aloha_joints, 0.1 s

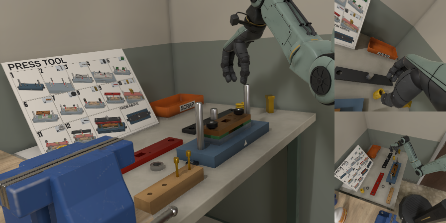R joints -12 19 111 5 -94 -7, 633 152 151, -1 0 -100, 94 35 -1, 47, tips 20 23 149, 30 89 150, 8 89 150, -13 48 80. Torso joints 688. Base. Camera -358 383 306, 97 0 -24, -2 -100 -8
[-0.202, 0.338, 1.934, 0.094, -1.646, -0.118, 0.41, 0.020, 0.023, 0.149, 0.030, 0.089, 0.150, 0.008, 0.089, 0.150, -0.013, 0.048, 0.080, 0.688, 0.000, 0.000, 0.000]

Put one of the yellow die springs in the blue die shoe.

[-0.183, 0.308, 1.864, 0.113, -1.536, -0.151, 0.39, 0.020, 0.023, 0.148, 0.030, 0.087, 0.150, 0.008, 0.088, 0.150, -0.013, 0.048, 0.080, 0.688, 0.000, 0.000, 0.000]
